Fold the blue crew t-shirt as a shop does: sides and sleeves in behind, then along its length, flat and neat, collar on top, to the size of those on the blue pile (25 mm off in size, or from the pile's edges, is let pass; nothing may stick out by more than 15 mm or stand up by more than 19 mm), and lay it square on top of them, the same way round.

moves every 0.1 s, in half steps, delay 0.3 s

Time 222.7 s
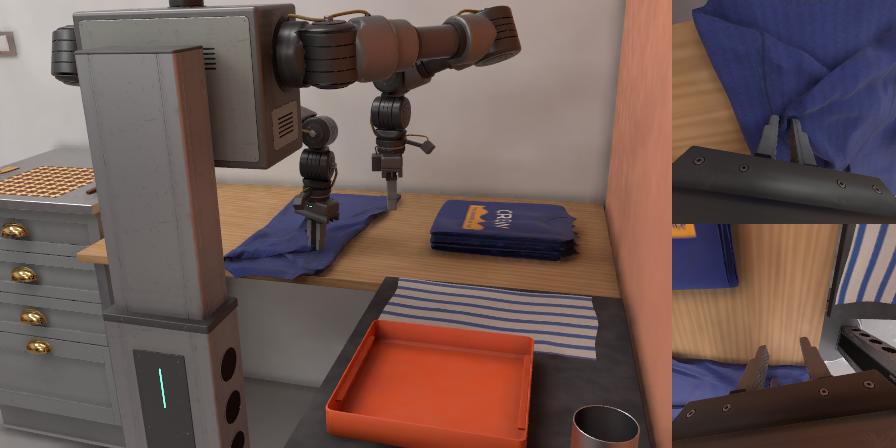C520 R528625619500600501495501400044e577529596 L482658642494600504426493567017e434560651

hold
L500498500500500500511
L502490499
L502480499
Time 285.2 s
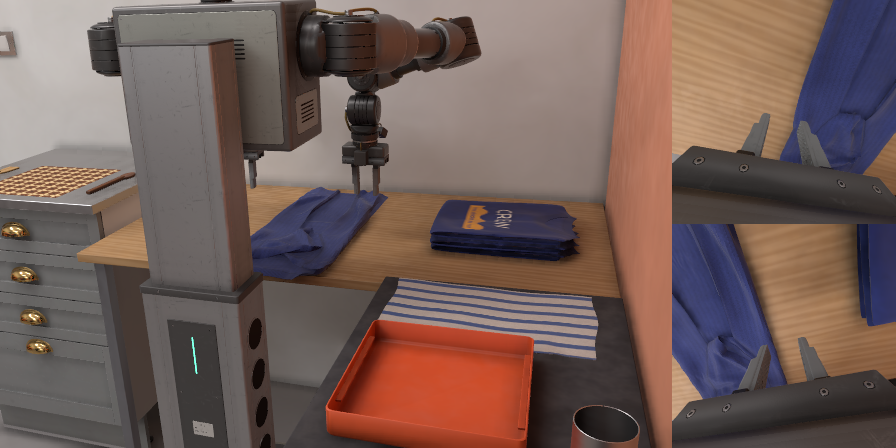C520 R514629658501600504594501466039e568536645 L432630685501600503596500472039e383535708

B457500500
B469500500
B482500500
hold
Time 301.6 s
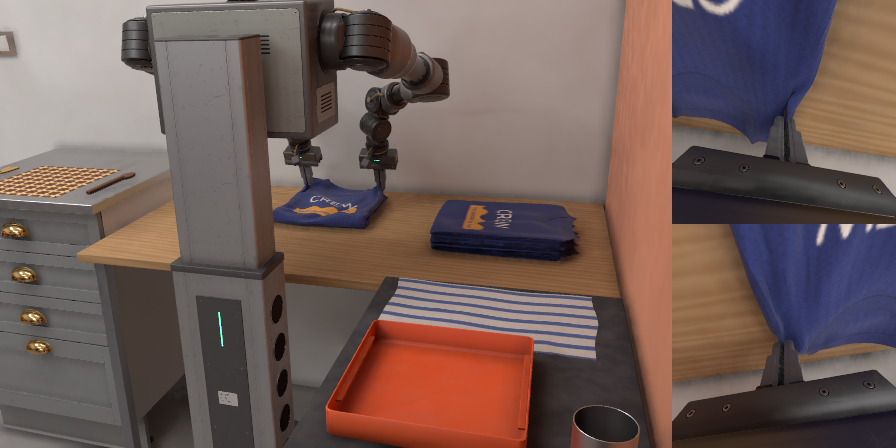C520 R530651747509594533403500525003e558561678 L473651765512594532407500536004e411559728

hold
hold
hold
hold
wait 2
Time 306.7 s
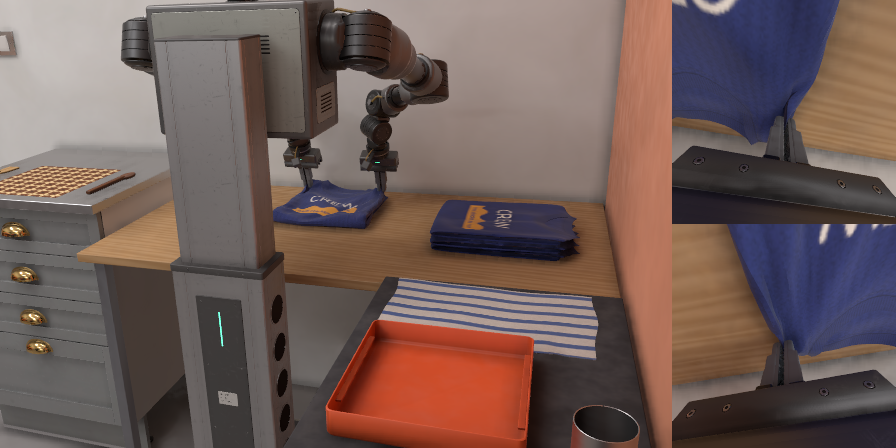C520 R531652748509594533403500526003e557562678 L473653766512594532406500535004e411561727

hold
hold
L500500500
hold
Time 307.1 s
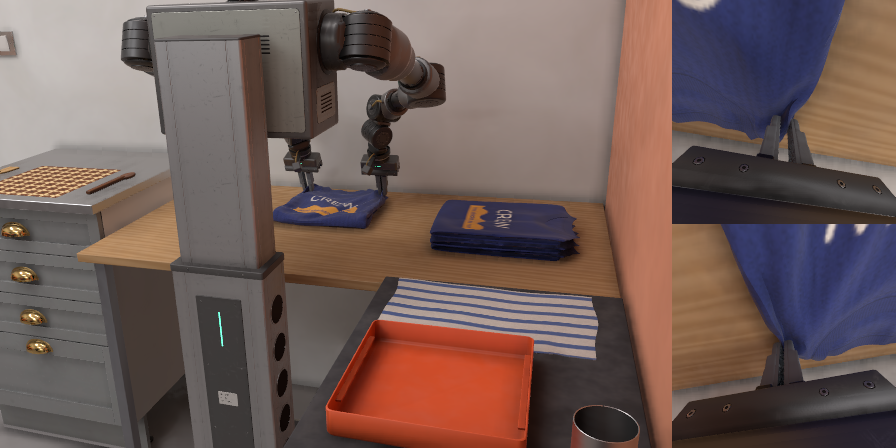C520 R531656748509594533404500527005e555564678 L473656767512594532406500534015e412563726

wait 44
R500500500500500500516 L500500500500500500516
hold
hold
hold
R499500498500500500513 L500498500500500500513
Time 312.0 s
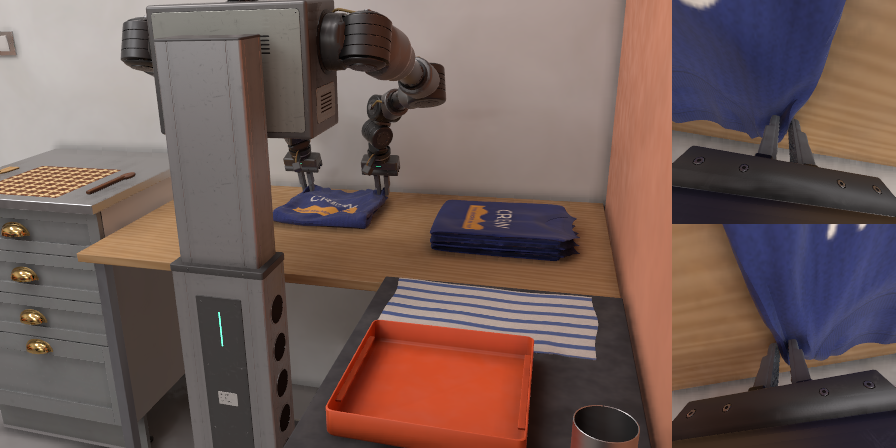C520 R532656748510594533404500527014e555564678 L473656767512594532406500534020e412563726

R499498498 L500496500
R500494500 L500494500
R500490500500498500500 L500492500500502500500
R500488500500496500500e507486501 L499488498500504500500
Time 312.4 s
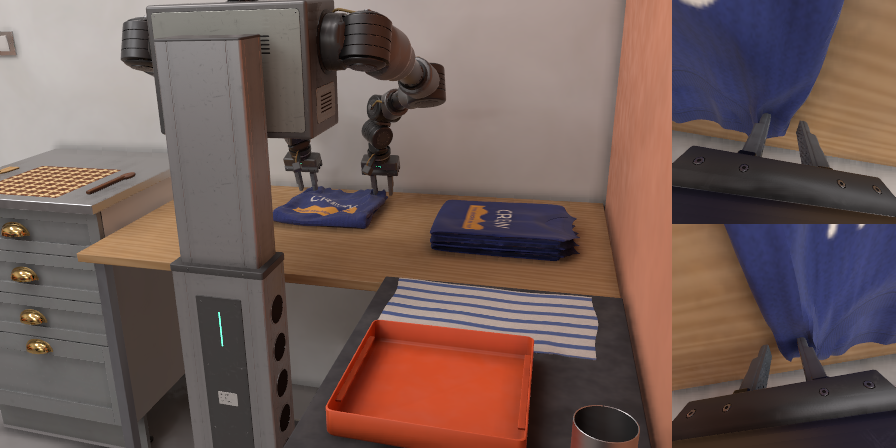C520 R532656748510594533404500527043e555564678 L473656767512594532406500534044e412562726

R500486500500492500500 L497486499500506500500
R500484500498490501500 L497486499500510500500
R501486497498490501500 L497484499498512501500
R501484497498488501500 L497484499498512501500
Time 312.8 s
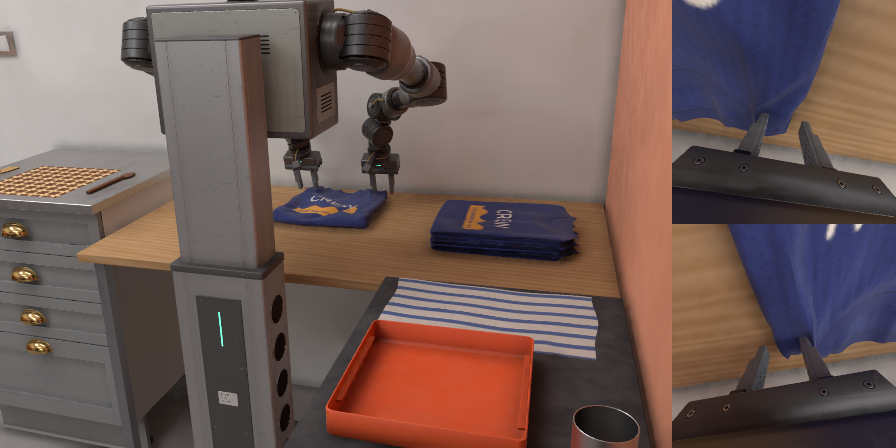C520 R532654748509594533403500525043e557562679 L473654767512594531407500536044e411561727

R503484497498486501500 L497484499498514501500
R503484497498486501500 L497486499496514502500
R500486496496484500500 L497484499496514502500
R501484497496484500500 L497484499498516501500
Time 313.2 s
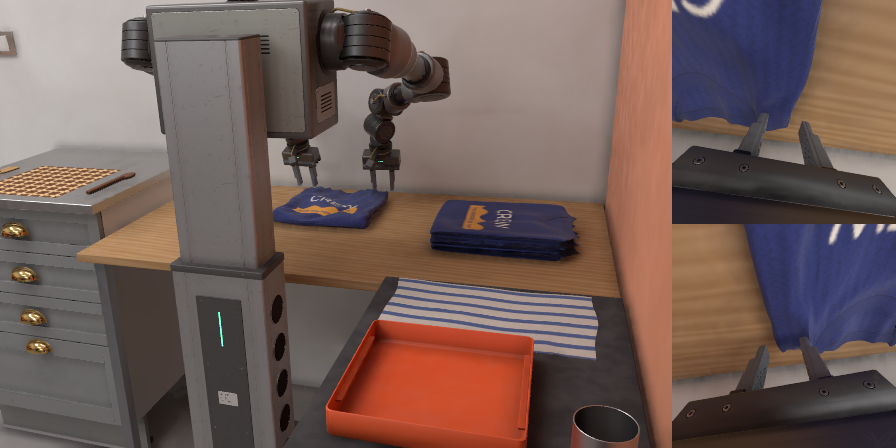C520 R532651748506594533402500518043e558560678 L472651767514594530409500543044e409559728

R503482497496482500500 L495484498499520503500
R502482495496478500500 L494482496497522503500e492476508
R503482492496474500500 L494480496495526504500e497474508
R505482491495472498500 L493480494495528504500e492472508
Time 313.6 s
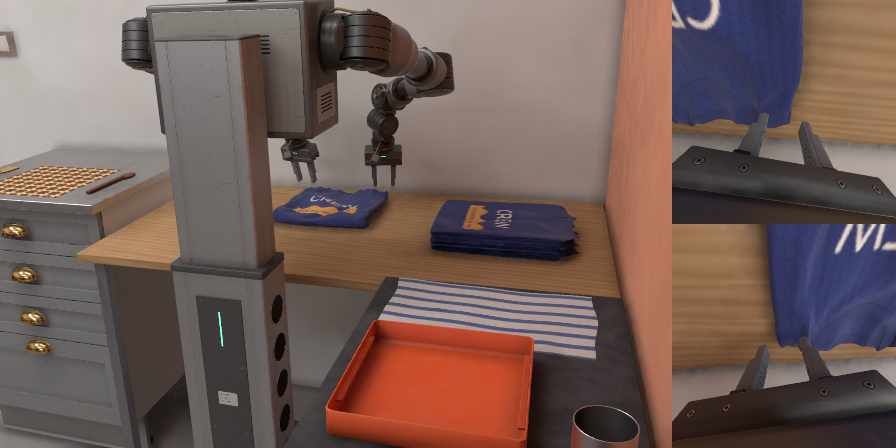C520 R532648747502595531400500507043e560557678 L472648767516595527415500552044e407556730

R504480489495468498500 L490480493496532506500e494476507
R501480488494466496500 L490480493496534506500
R503480488494464496500 L489482494497536508500
R503484488491464495500 L488484492497536508500
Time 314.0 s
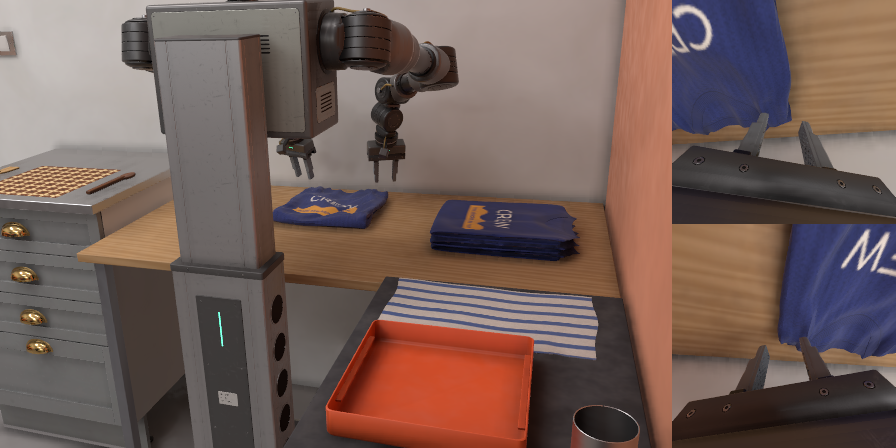C520 R533644746497596527401501486043e563552678 L470643766518596520427499569044e405550732

R505484487493466494500 L489486490497534508500
R502486486493466494500 L490486491499534507500
R502488486496468495500e501476506 L492486491499532507500
R501488487496468495500 L491488489499532507500
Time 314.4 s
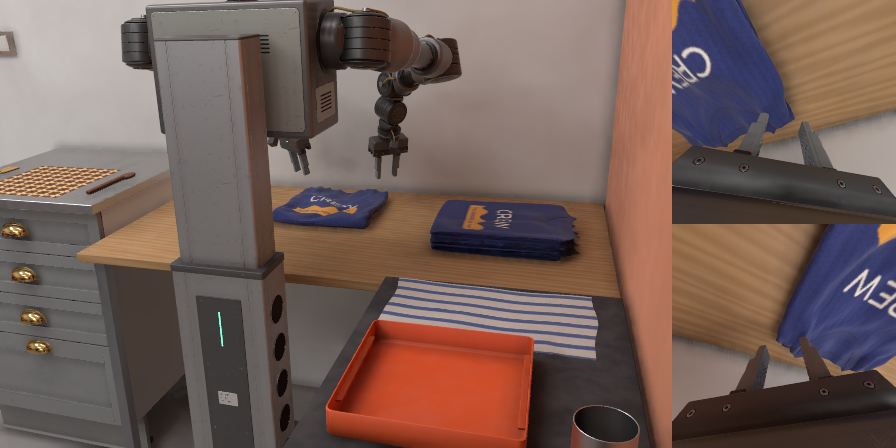C520 R534640744494597522407503465043e564548678 L468640765518597514445498583044e405547732

R500490485496468495500 L491490489501532506500
R500490485496470495500 L489492490501530506500
R502492484495470493500 L488492488501530506500
R502492484497470493500 L490490487501530506500
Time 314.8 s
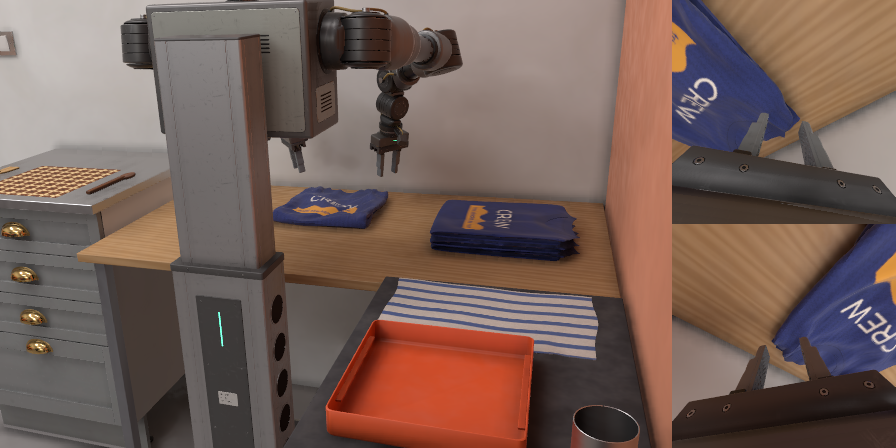C520 R534638741493598517418504443043e564544679 L466638763515598509467496594044e405543733

R499492483498468495500 L489492485501530508500e505478502
R500494480498468495500 L489494485501530508500e507478501
R500494480498472495500 L491494484501530506500
R500494485498474495500 L491494484501528506500
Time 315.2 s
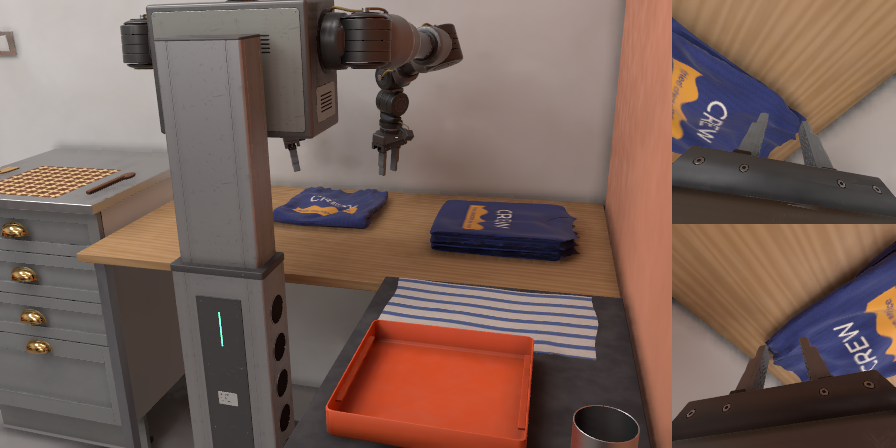C520 R534636738494599513433506426043e564540680 L464636760513599507489495599044e405540733

R499498487498478495500 L493498488502522504500
R498498490498484496500 L494498492501514502500
L497500497501506502500
hold
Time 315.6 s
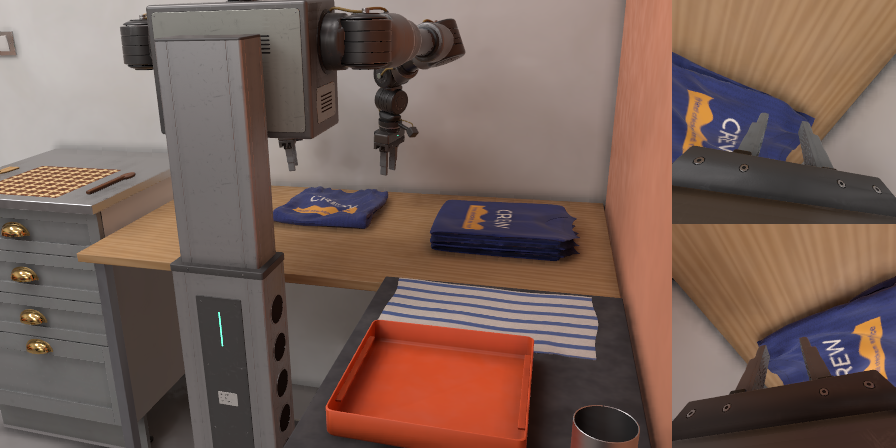C520 R534635734496599510450507414043e565538680 L462635757509599505510494599044e405536734

R502500499
hold
R500500500500500500519 L502498499500502500518
R495496504500498500500 L504496500
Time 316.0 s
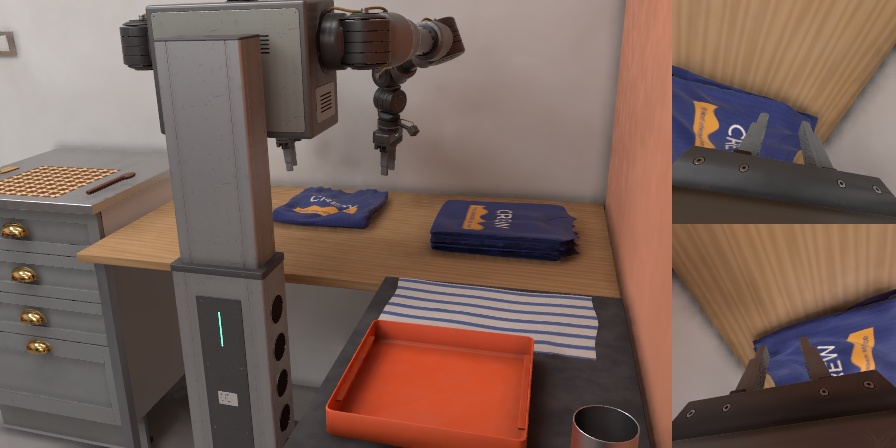C520 R534634733497600509457507410043e565537680 L461634756508600506517493598044e405535734

R491494510497496499500 L512494503499504503500
R485490520497494497500 L523490507497506503500
R481488526495492498500 L532486508496508506500
R480486529494490496500 L533486510496510506500
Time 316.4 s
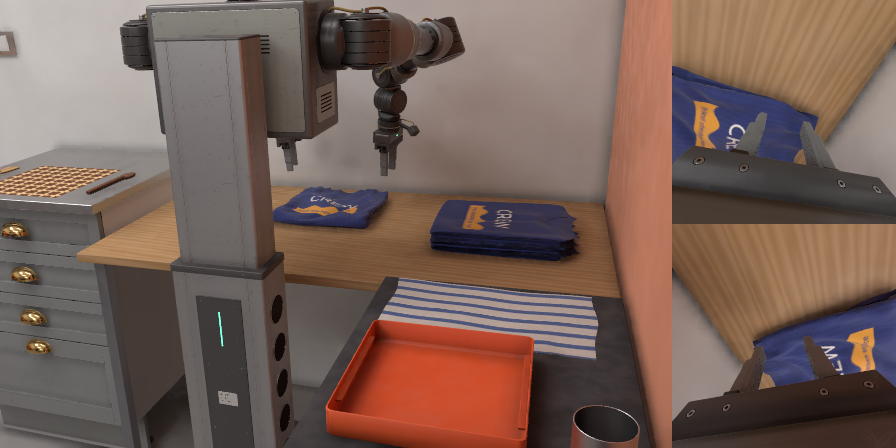C520 R534634733497600509457507410060e565537680 L462634756508600506518493598055e406535734

R480484529494490496500 L535484511496510506500
R477484528495490498500 L533484512498510505500
R479484527493492499500 L533484510498510505500
R484488522495494498500 L526488508498508505500
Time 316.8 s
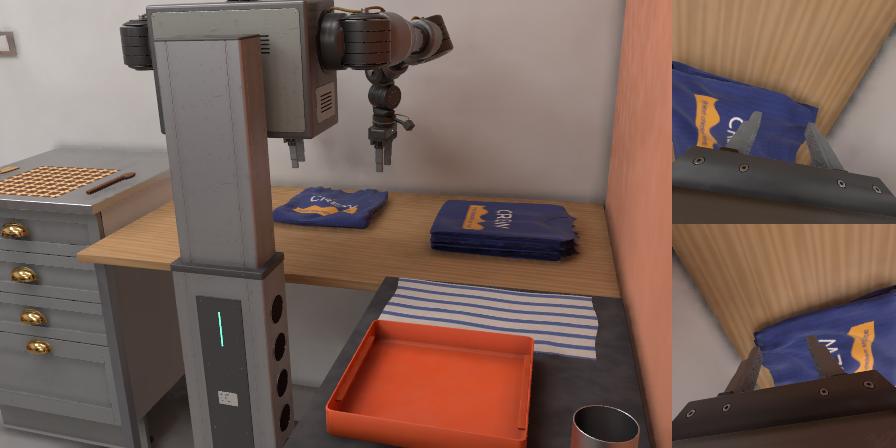C520 R531632738498600505462504407062e556536685 L467632758505600503523496597062e415534732

R489492516497494497500 L518492505497506503500
R494496507 L508496503
hold
hold
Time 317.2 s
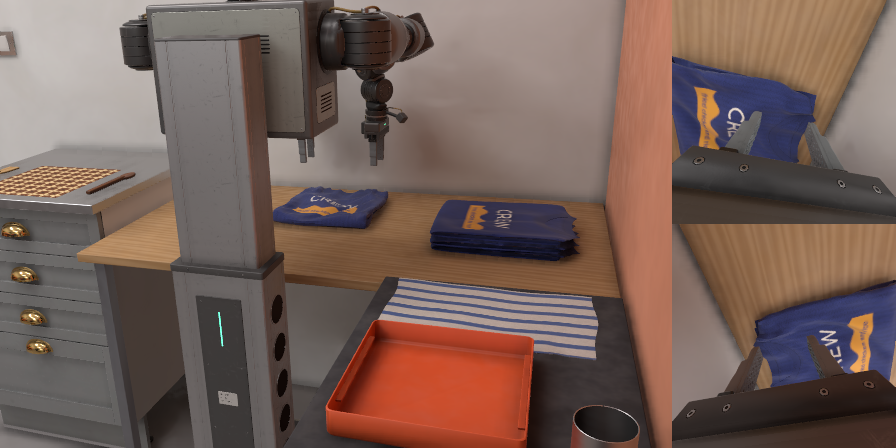C520 R526629743499600501468501405062e545534689 L474629760501600500530499595062e427534728

hold
R500504500 L500504500
R500516500e500510500 L500516500e502512499
R500532500e500526500 L500532500e502528499
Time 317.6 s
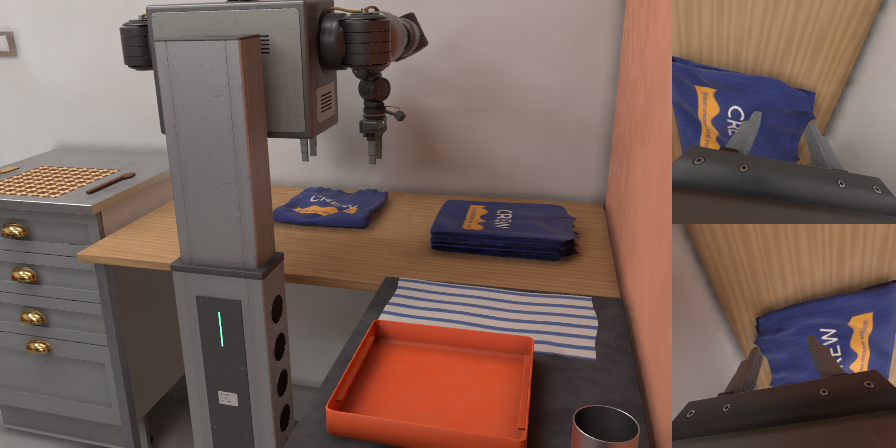C520 R526628744500600500470500405062e543534690 L475628760500600500531500595062e429534727

R500546500e500544500 L500546500e502544499
R501554502e498552501 L500554500e502552499
R500550500e498548501 L500550500e502550499
R500540500e500540500 L500540500e500540500
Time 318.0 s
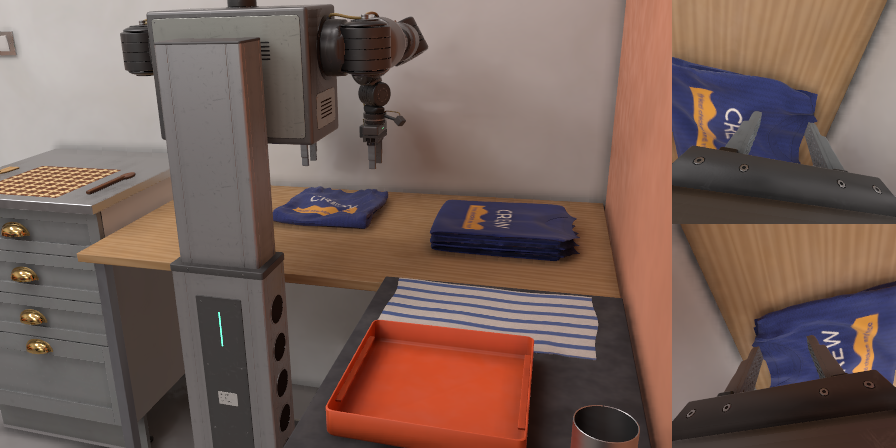C520 R526633744500600500470500405062e542537690 L475633760500600500531500595062e429537727

R499538498e502538499 L500538500e500538500
R499542498e502542499 L499542498e500542500
R500540500e502542499 L500540500e500542500
R501532502e502536499 L500532500e498534501
